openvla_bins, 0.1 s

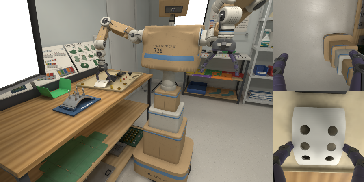R -291 -95 1391, 2 93 38, 94 12 -33, 102, tips 0 -60 147, 0 58 147. L 385 -91 731, 2 92 38, -90 -15 41, 126, tips 0 75 146, 0 -74 147. Base. Camera 485, -2 -93 -38

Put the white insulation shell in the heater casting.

128 114 121 128 128 128 176 128 128 128 128 128 128 128 128 128 128 128 128 255 128 128 128 128 128 128 128 128 128
